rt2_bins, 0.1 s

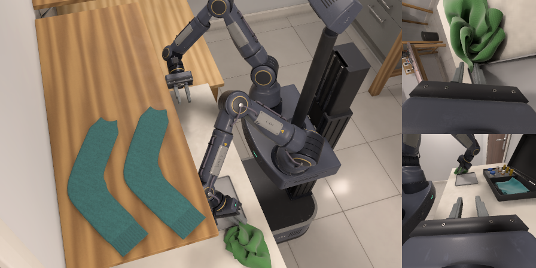R 420 -188 138, 4 97 -24, 100 -4 0, 30. L 359 343 35, -56 38 -73, 64 -36 -68, 23. Base. Camera 724 866 1466, -20 -54 -82, -95 30 3

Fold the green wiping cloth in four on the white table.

0 128 128 128 128 128 128 186 127 128 128 128 128 128 202 128 128 128
